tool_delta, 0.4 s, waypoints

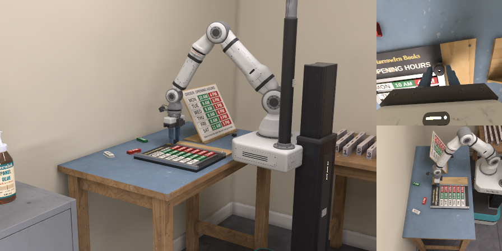R -66 624 2264, 0 100 -1, 61 1 79, 35. Base. Camera 669, 0 24 97, 100 0 0

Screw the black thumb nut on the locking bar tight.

R500500500500500500465 B500500500
